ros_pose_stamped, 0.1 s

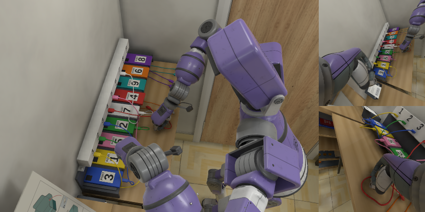R 371 -129 864, -3 -2 -100, 73 68 -4, 0, tips 14 40 105, 20 48 107, 7 45 63, -10 43 55. L 391 234 1264, 0 0 -100, -71 70 0, 5, tips 17 -32 106, 18 -62 108, 6 -43 74, -10 -41 66. Base. Camera 256 595 2078, 10 -57 -82, -98 -17 0
right_pose: {position: {x: 0.3705, y: -0.1289, z: 0.8643}, orientation: {x: -0.401, y: -0.916, z: 0.017, w: 0.009}}
right_gripper: {position: 0.0000}
right_thumb: {thumb_x: 0.0141, thumb_y: 0.0401, thumb_z: 0.1053}
right_index: {index_x: 0.0197, index_y: 0.0482, index_z: 0.1068}
right_middle: {middle_x: 0.0068, middle_y: 0.0447, middle_z: 0.0629}
right_ring: {ring_x: -0.0101, ring_y: 0.0430, ring_z: 0.0554}
left_pose: {position: {x: 0.3915, y: 0.2337, z: 1.2637}, orientation: {x: 0.385, y: -0.923, z: 0.000, w: 0.002}}
left_gripper: {position: 0.0050}
left_thumb: {thumb_x: 0.0173, thumb_y: -0.0324, thumb_z: 0.1059}
left_index: {index_x: 0.0179, index_y: -0.0616, index_z: 0.1080}
left_middle: {middle_x: 0.0063, middle_y: -0.0432, middle_z: 0.0738}
left_ring: {ring_x: -0.0101, ring_y: -0.0405, ring_z: 0.0663}
base: {forward: 0.0000, left: 0.0000, turn_left: 0.000}

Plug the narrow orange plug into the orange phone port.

right_pose: {position: {x: 0.3658, y: -0.1254, z: 0.8705}, orientation: {x: -0.385, y: -0.923, z: 0.017, w: 0.009}}
right_thumb: {thumb_x: 0.0181, thumb_y: 0.0465, thumb_z: 0.1027}
right_index: {index_x: 0.0210, index_y: 0.0428, index_z: 0.1033}
right_middle: {middle_x: 0.0068, middle_y: 0.0448, middle_z: 0.0629}
right_ring: {ring_x: -0.0100, ring_y: 0.0422, ring_z: 0.0561}
left_pose: {position: {x: 0.3913, y: 0.2334, z: 1.2633}, orientation: {x: 0.385, y: -0.923, z: 0.000, w: 0.002}}
left_thumb: {thumb_x: 0.0178, thumb_y: -0.0323, thumb_z: 0.1067}
left_index: {index_x: 0.0174, index_y: -0.0614, index_z: 0.1075}
left_middle: {middle_x: 0.0062, middle_y: -0.0433, middle_z: 0.0741}
left_ring: {ring_x: -0.0101, ring_y: -0.0405, ring_z: 0.0664}
base: {forward: -0.0001, left: 0.0002, turn_left: 0.000}
